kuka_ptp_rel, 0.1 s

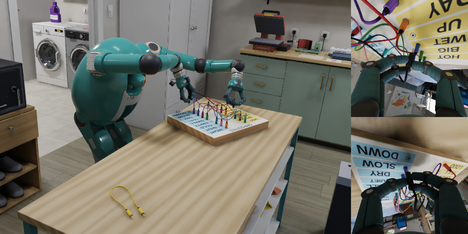R joints 121 35 -81 115 71 -78 21, 444 85 114, 38 20 -90, -2 98 20, 2, tips 0 -12 130, 12 10 132, -12 4 130. L joints 83 56 -36 73 97 -74 -111, 662 174 113, 22 -60 -77, 76 60 -24, 2, tips 0 12 130, 12 -10 132, -12 -5 130. Torso joints 394. Base. Camera 1252 -1552 705, -45 82 -35, 87 50 6

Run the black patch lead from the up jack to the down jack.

R: PTP_REL {A1 -0.45, A2 -0.25, A3 -0.40, A4 -0.15, A5 -0.66, A6 0.25, A7 0.15}
R: GRIP(0.0)
L: PTP_REL {A1 -0.22, A2 -0.23, A3 -0.06, A4 -0.23, A5 -0.13, A6 0.25, A7 -0.27}
L: GRIP(0.5)
